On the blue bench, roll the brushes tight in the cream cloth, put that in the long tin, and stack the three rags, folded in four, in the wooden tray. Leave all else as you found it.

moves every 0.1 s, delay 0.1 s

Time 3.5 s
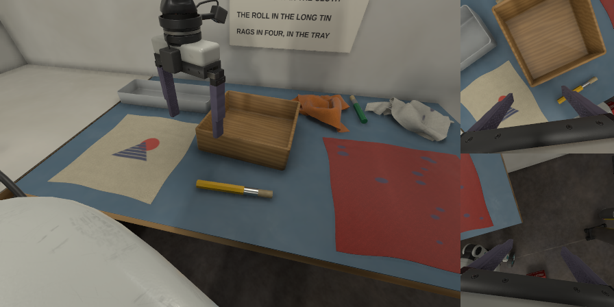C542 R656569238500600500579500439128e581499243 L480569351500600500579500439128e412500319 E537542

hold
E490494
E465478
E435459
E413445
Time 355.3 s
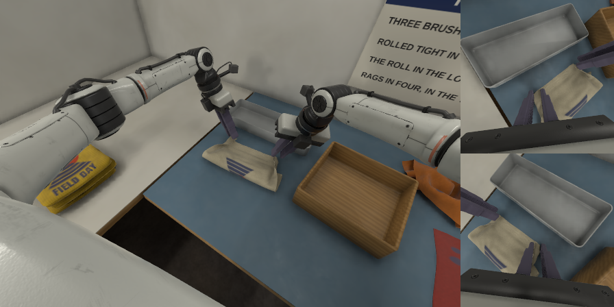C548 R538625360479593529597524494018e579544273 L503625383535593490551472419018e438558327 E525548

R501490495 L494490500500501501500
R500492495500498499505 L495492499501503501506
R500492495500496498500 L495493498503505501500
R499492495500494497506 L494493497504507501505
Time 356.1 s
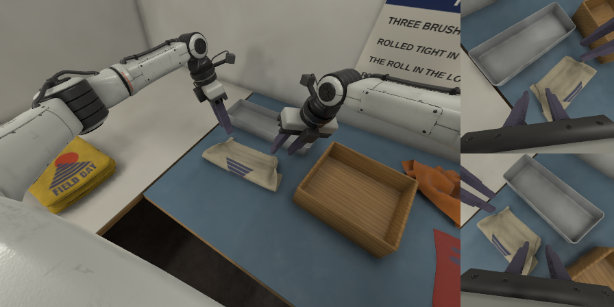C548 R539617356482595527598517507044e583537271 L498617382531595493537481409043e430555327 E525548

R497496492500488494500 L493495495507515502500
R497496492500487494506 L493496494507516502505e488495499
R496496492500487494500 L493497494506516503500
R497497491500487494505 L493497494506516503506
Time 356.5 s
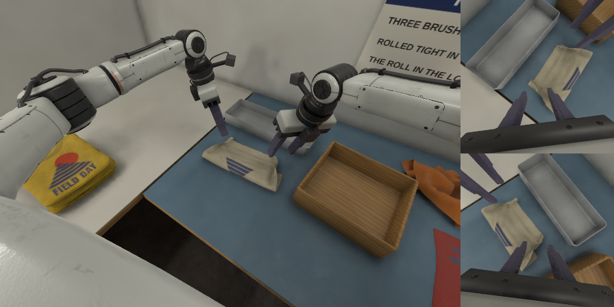C548 R537614352486596524596507528055e582534271 L494614379526597497513493401054e425553327 E525548

R497499491500487494500e497492501 L493498493506515503500
R497500491499487494508 L492500493505514503507
R496499491499486495500 L493500493504514503500
R497500490500486496507 L493500493504514503508
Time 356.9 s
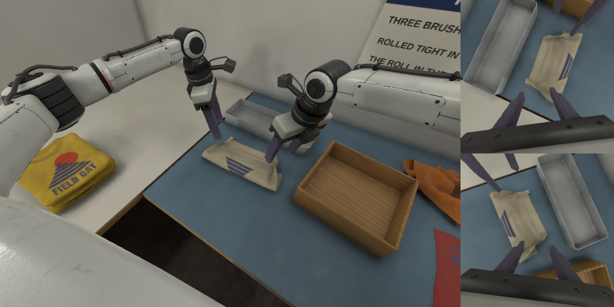C548 R535613349490597522589499545068e581531272 L491613376522598500492501400067e421553326 E525548

R498501489500486496500 L493500492504513504500
R497501488499485496508 L492501491503513504507
R496501488498484496500 L492501492502514504500
R497501488498483496507 L492502491502514504508
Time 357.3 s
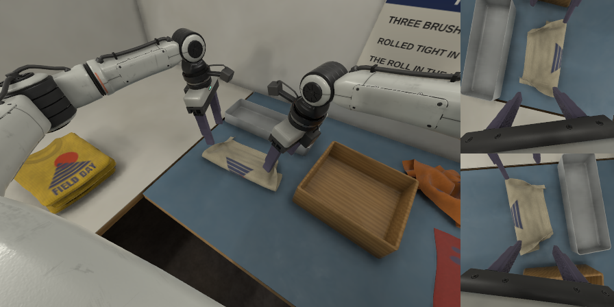C548 R534614344492598519577494564083e582531271 L488613373516599502471506404082e418552325 E525548

R497502487498482496500e500498500 L492502490502514504500
R497503487498483497500e501497499 L492502490501514504500
R497502492499490499500 L496501494501508503500
L499501499
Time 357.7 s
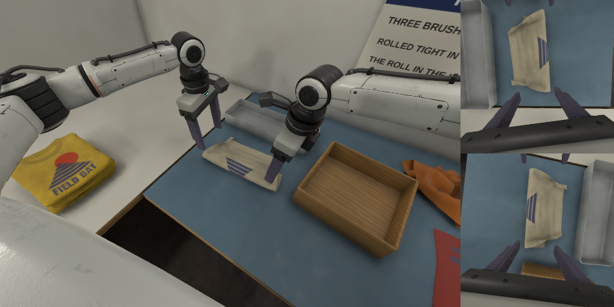C548 R533615338493599514556492582090e583530271 L484615369511599502451507413090e416552324 E525548

R500500500500500500500 L500500500500500500500
L500500500
R500501500499500499500 L500502500
R501508501497500498500 L499509501499501503500
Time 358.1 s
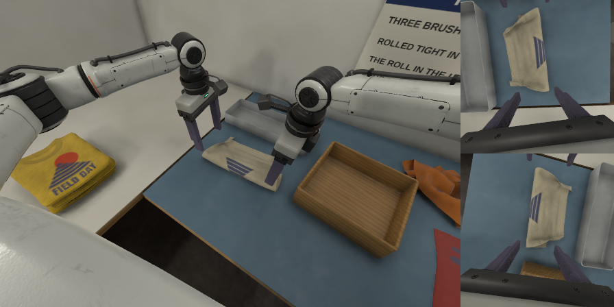C548 R532615337492599514554492584090e583530271 L484615368510600502449507414090e416552324 E525548

R501516501494500497500 L498516502499501505500
R501519501493500497500 L498518502499501505500
R500518501494500497500 L499517501499501505500
R500516500496500498500 L499516500500501504500
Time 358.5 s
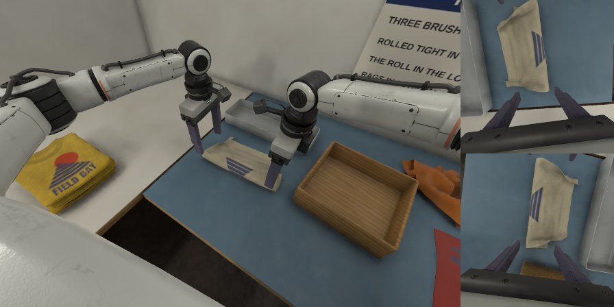C548 R533620338496600506554497584090e577535274 L483620369504600501447503415090e419554325 E525548

R501514501497500498500 L499515500500501502500
R501512501 L499512501
R500511500499500499500 L500511500
R500510500 L500510500
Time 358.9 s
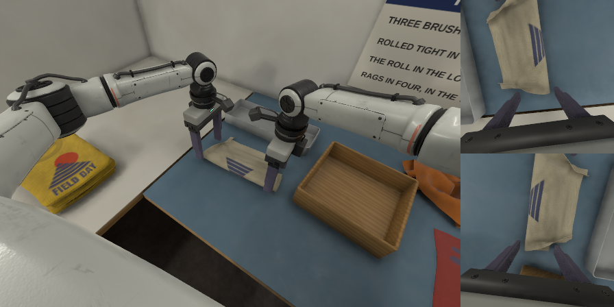C548 R533627338499600501554500584090e571540275 L483627369500600500446500416090e422556325 E525548

R500510500500500499500 L500510500
R500509500 L500508500e501501500
R500507500 L500507500e501499501
hold
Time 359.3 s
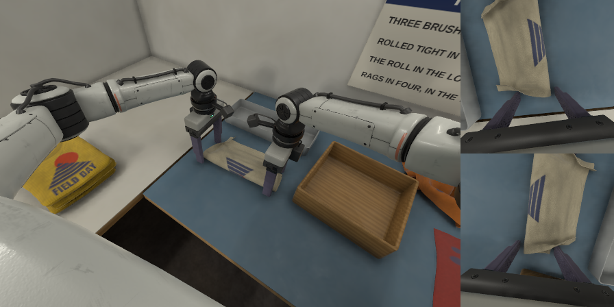C548 R533632338500600500554500584090e569543276 L483632369500600500446500416090e422557325 E525548

hold
hold
R500500501500500500495 L502500499500500500495
R499500501 L503500497
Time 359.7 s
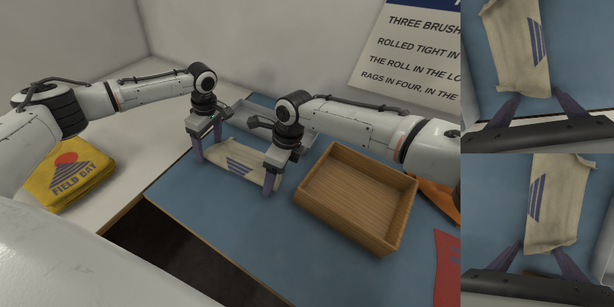C548 R533632338500600500554500584090e569543276 L483632369500600500446500416090e422557325 E525548

R498500501 L503500497
R498500501500500500495 L502500498
L502500498500500500495
R500500500500500500495
